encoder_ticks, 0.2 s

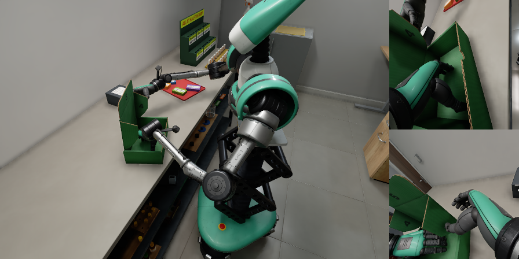R joints 35 48 -39 104 80 -25 50, 558 -76 992, 8 93 -36, 100 -7 2, 51, tips 16 13 124, 21 79 125, 4 79 125, -12 79 122, -27 82 110. L joints 38 40 -42 107 64 -66 -31, 472 86 865, 12 3 -99, -32 95 -1, 96, tips 16 10 122, 21 -105 124, 4 -109 125, -13 -107 122, -28 -104 102. Torso joints 274. Base. Camera 261 836 1594, 1 -77 -63, -100 -3 3
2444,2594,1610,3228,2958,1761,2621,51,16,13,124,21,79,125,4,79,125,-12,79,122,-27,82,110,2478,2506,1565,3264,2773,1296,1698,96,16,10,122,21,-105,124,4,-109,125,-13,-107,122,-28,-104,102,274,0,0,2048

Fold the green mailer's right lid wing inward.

2446,2592,1609,3226,2951,1760,2627,50,17,13,124,21,79,125,4,79,125,-13,79,122,-27,82,110,2477,2503,1557,3252,2769,1291,1695,87,18,8,123,21,-106,124,6,-97,127,-13,-107,122,-28,-104,103,273,0,0,2048
